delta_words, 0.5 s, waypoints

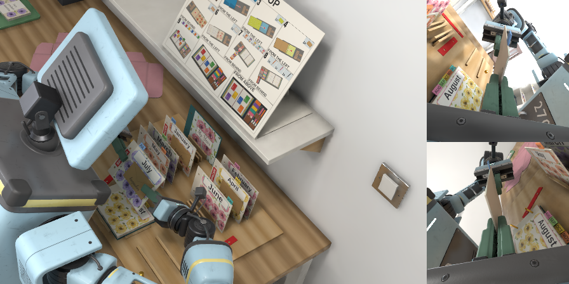R -47 1231 990, -67 12 74, 58 70 41, 3. L -118 1229 1099, 47 12 -88, -59 -70 -41, 1. Base. Camera 1380, 7 72 69, 99 -10 0

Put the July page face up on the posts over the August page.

R right 0 tipaway 0 close 3 L away 1 open 24 B500500500
